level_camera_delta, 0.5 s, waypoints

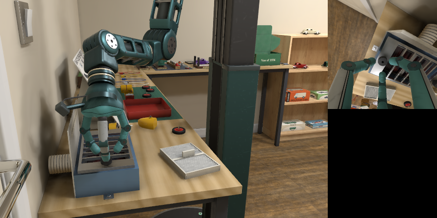R -136 294 608, 1 100 0, -14 0 99, 38, tips 0 -27 152, 24 14 153, -24 14 153. Base. Camera 401, 0 30 95, 100 0 0

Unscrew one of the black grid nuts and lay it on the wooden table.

R498521499500504500501t500500500i500500500m500500500 B500500500
